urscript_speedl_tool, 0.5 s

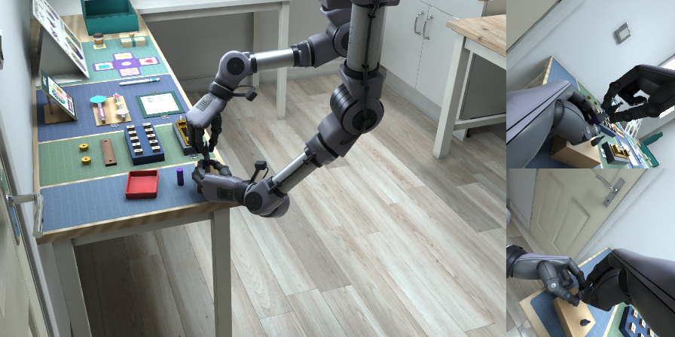R -114 735 1268, 0 100 0, -77 0 -64, 6, tips 15 36 125, 21 58 126, 5 56 126, -11 40 66, -27 38 59. L -115 779 1264, -34 0 94, 94 0 34, 10, tips 15 -34 125, 21 -58 125, 5 -59 124, -12 -43 55, -28 -40 51. Base. Camera 854, 0 53 85, 100 -1 0

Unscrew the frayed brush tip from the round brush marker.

speedl(in_tool([-0.002, -0.002, 0.000, 0.01, 0.01, -0.98]), a=5) # right
rq_move(255) # right
set_thumb([0.001, 0.021, -0.008]) # right
set_index([-0.002, -0.013, -0.003]) # right
set_middle([0.000, -0.001, -0.003]) # right
set_ring([0.000, 0.000, -0.007]) # right
set_little([0.000, 0.000, -0.004]) # right
speedl(in_tool([0.000, 0.000, 0.000, 0.00, 0.00, 0.00]), a=5) # left
rq_move(255) # left
set_thumb([-0.002, -0.001, -0.002]) # left
set_index([0.000, 0.000, 0.000]) # left
set_middle([0.000, 0.000, 0.000]) # left
set_ring([0.000, 0.000, 0.000]) # left
set_little([0.000, 0.000, 0.000]) # left
set_base([0.000, 0.000, 0.000])
